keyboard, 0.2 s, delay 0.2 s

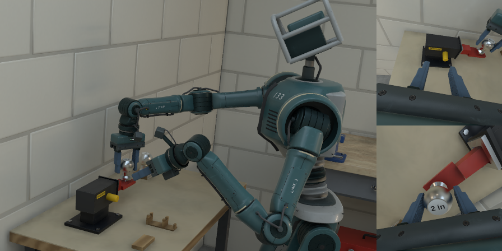R -156 611 1803, 0 100 -1, -76 -1 -65, 58. L -86 533 1533, -70 57 43, 51 -1 86, 40. Base. Camera 733, 2 24 97, 100 -9 0

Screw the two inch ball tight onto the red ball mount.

R> s1 q10 x12
